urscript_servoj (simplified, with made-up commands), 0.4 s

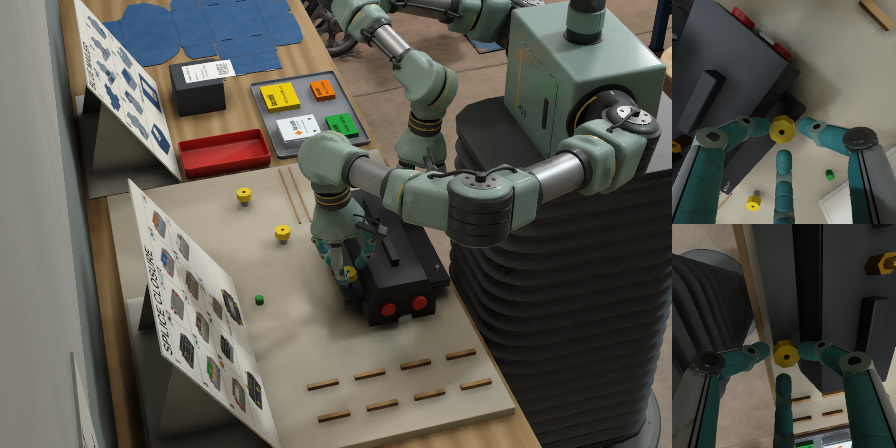R joints 110 10 -103 129 -112 88 -52, 334 2 115, 12 0 -99, 79 -60 9, 35, tips 0 -25 146, 22 13 147, -23 13 147. L joints 101 31 -101 92 -109 106 92, 509 161 116, -11 0 -99, 39 92 -4, 35, tips 0 26 147, 22 -13 146, -22 -13 146. Torso joints 315. Base. Camera 844 1470 1291, -19 -76 -62, -97 26 -2
right: servoj([1.9154, 0.1721, -1.7917, 2.2449, -1.9579, 1.5406, -0.9052])
right: rq_move(192)
right: set_thumb([0.000, -0.025, 0.146])
right: set_index([0.022, 0.013, 0.147])
right: set_middle([-0.023, 0.013, 0.147])
left: servoj([1.7650, 0.5485, -1.7699, 1.6046, -1.9033, 1.8506, 1.6083])
left: rq_move(192)
left: set_thumb([0.000, 0.026, 0.147])
left: set_index([0.022, -0.013, 0.146])
left: set_middle([-0.022, -0.013, 0.146])
set_torso([0.315])
set_base([0.000, 0.000, 0.0000])

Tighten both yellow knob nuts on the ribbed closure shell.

right: servoj([1.9884, 0.1480, -1.8960, 2.2427, -1.8957, 1.3838, -1.8379])
right: rq_move(208)
right: set_thumb([0.000, -0.021, 0.146])
right: set_index([0.016, 0.009, 0.146])
right: set_middle([-0.017, 0.010, 0.146])
left: servoj([1.7061, 0.5588, -1.7037, 1.6146, -1.9728, 1.8959, 2.5566])
left: rq_move(214)
left: set_thumb([0.000, 0.019, 0.146])
left: set_index([0.017, -0.010, 0.146])
left: set_middle([-0.017, -0.009, 0.146])
set_base([0.000, 0.000, 0.0003])
